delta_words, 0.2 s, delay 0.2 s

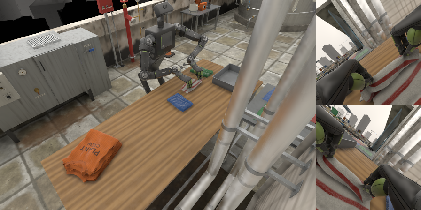R 281 1053 1383, 36 91 -22, 74 -42 -53, 0, tips 16 38 126, 21 54 127, 3 51 126, -13 47 122, -27 48 110. L 386 1048 1501, 20 90 -38, -52 43 74, 0, tips 13 -44 125, 21 -48 125, 2 -55 127, -13 -47 122, -28 -49 110. Base. Camera 1113, -3 68 73, 100 4 0

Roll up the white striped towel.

R left 1 down 1 away 1 tipnear 1 tipright 1t503536483i498478491m501489494r500500500l500500500 L left 2 down 1 away 1 tipnear 1 tipright 1t506468484i498517492m502512494r500499500l500500500 B500500500
